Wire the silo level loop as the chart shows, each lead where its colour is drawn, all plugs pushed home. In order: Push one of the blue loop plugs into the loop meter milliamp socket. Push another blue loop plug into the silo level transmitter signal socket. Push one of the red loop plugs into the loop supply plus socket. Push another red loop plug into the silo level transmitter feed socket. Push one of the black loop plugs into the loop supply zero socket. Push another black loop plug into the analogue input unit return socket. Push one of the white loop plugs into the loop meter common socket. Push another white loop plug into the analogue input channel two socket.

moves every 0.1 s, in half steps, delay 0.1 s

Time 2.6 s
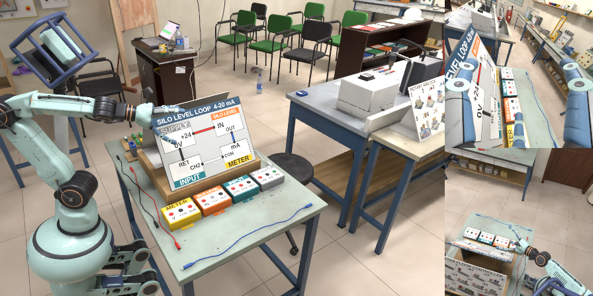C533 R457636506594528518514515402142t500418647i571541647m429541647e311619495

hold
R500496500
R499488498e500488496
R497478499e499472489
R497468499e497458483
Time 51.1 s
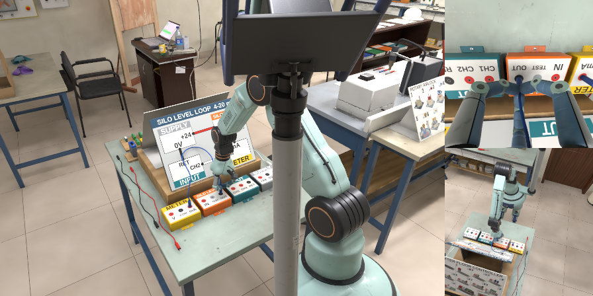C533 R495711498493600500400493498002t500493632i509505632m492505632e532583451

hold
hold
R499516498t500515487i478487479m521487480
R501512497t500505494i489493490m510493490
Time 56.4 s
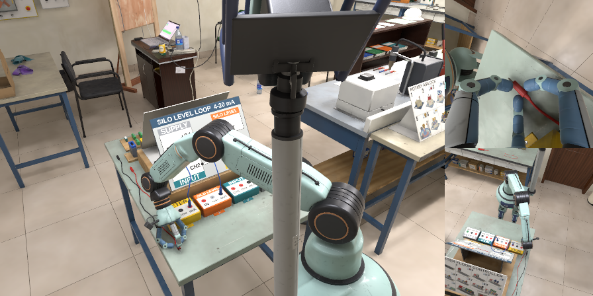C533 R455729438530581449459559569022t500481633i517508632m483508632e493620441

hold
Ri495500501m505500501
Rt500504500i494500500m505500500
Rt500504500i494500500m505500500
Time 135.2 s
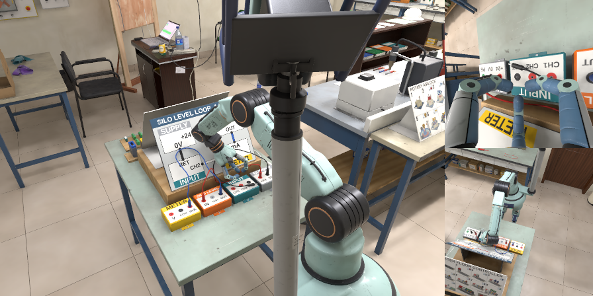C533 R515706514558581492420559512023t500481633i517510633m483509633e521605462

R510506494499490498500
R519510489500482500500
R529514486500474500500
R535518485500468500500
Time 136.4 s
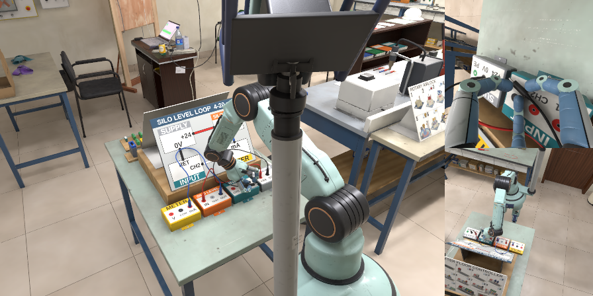C533 R526718509558581513422559482023t500481633i517510633m483509632e523598459

Rm500502501
R503506501t500505500i495499500m504501501
hold
Rt500505500m504501501
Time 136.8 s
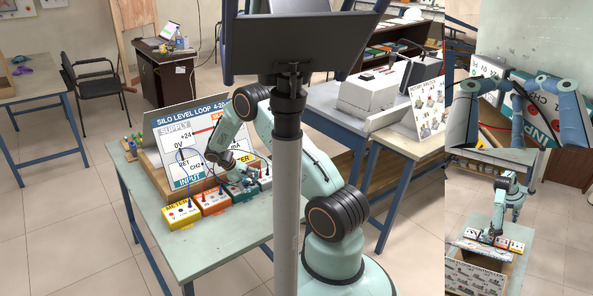C533 R526718509557581514421559482021t500481633i516508632m483507631e523598459

Rt500504500i495498500m505500501
Rt500504500
Rt500504500i495499500m505500500
Rt500499500i498500500m501502500
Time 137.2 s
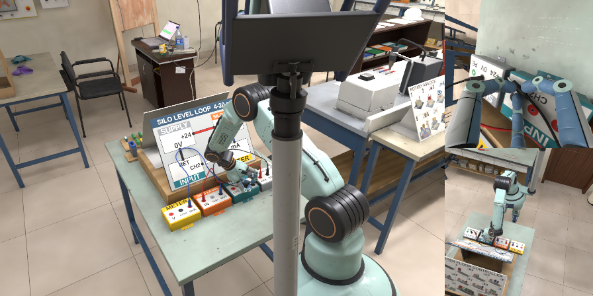C533 R526718509557581514421559482011t500487633i512505633m487505633e523598459

Rt500501499i497499498m504500498
Rt500503498i495498496m506499497
Rm506499497
R503500501t500504498i494498496m507499496
R503492501t500503499
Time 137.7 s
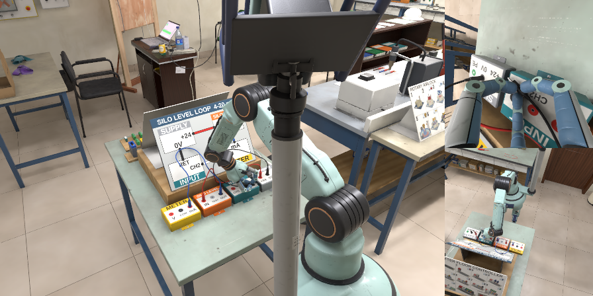C533 R526718509557581513421559482010t500488632i511505633m487505633e523598459

R502478499t500502499
R500460500i493498495
R500454500t500499500m507498496
R500462500
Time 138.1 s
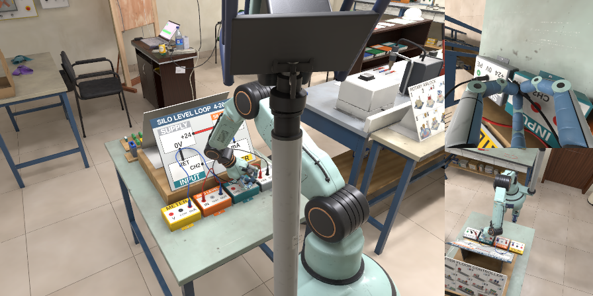C533 R526713509558581513421559482008t500490631i511505633m487505633e524595458

R500478500t500499501i493499496
R500490500
hold
Ri492500495
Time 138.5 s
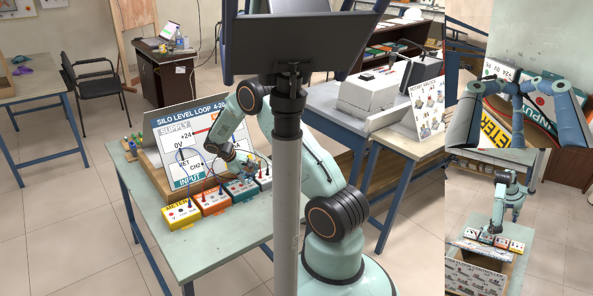C533 R527708509558581513421559482008t500489631i512504633m487505632e526592456

hold
R500500500499500503500
R498500501499502507500
R499498503501504513500
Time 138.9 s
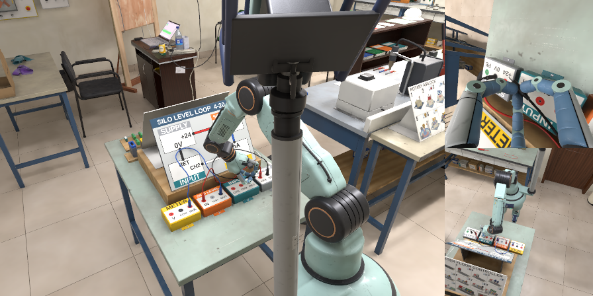C533 R526708509557581513421559481009t500489631i511505633m487505633e526591456

R498498505498506522500
R501498506498508529500
R500496509497508531500
R499496507496510534500t500500501
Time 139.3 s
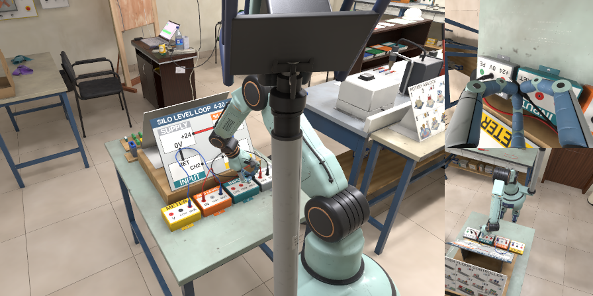C533 R526708510547587511414548484009t500489631i511505633m487505633e531587455

R499496507497510536500i492500495
R499496510497508536500m508499495
R498496508497508536500
R498496508496510539500
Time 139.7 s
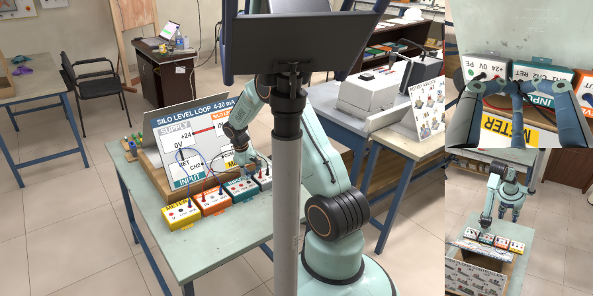C533 R525707512524597506404525490009t500489632i511505633m487505633e539582455

R499496507495510537500
R499498507497510536500
R499500507497510536500
R499500507497510536500
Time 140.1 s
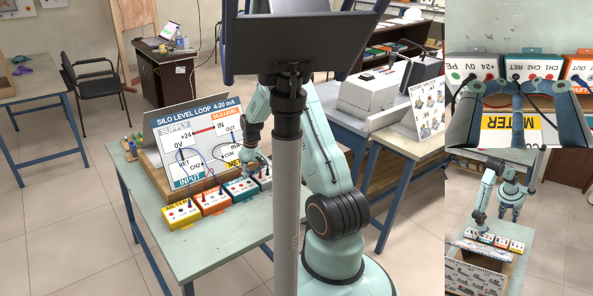C533 R524706514494600503400494497009t500489632i511505633m487505633e547580456

R499502507497508536500
R499504507497508536500
R498506505497510536500
R498510505497510536500
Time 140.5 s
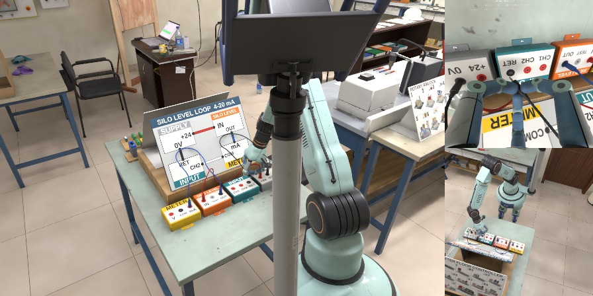C533 R523706516469595503405469504009t500489632i511505633m487505633e553580458

R500514504498508533500
R502512503499506526500
R501510502499504519500
R500508500500502512500
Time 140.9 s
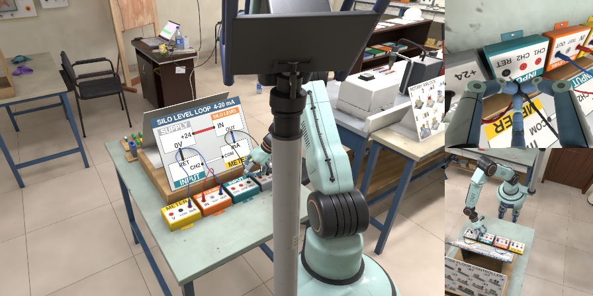C533 R523709517448585504415448511009t500489632i511505633m487505633e559584463

hold
R499500498
hold
hold
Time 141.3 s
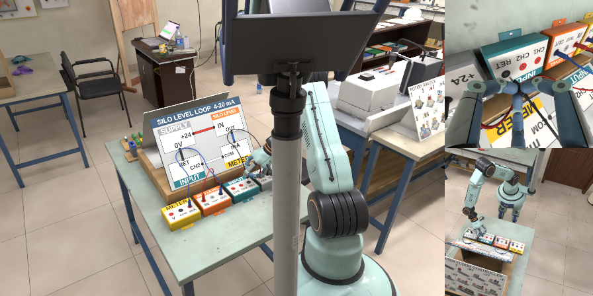C533 R523710517444583504418444511009t500489632i511505633m487505633e560586465

hold
R502502499504500500500
R503506498508500498500
R503506496508502498500
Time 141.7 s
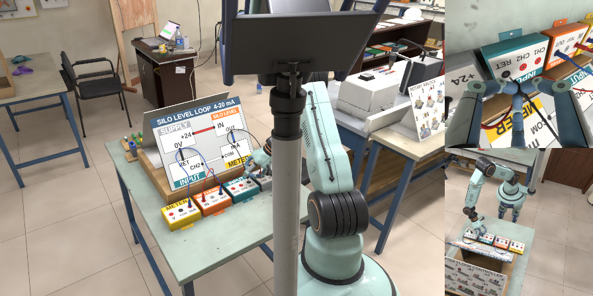C533 R523710516444583506418444510009t500489632i511505633m487505633e560585465

R503506496509502500500m509500495
R503506498506500499500
R503506501
R497508502
